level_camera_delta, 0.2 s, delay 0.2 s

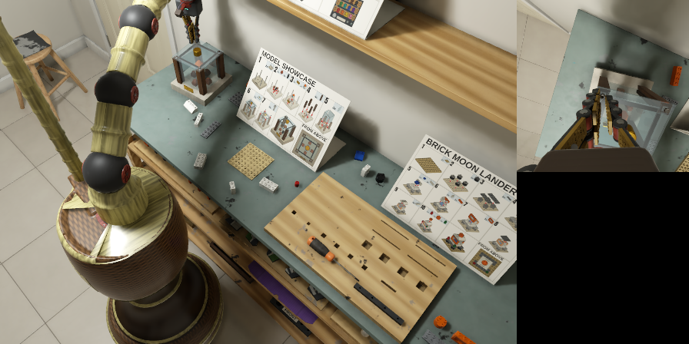R -276 1108 1496, 1 100 0, 94 -1 -33, 8. Base. Camera 1298, -1 81 59, 100 1 0

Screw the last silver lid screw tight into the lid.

R497502506501615501492 B500500500
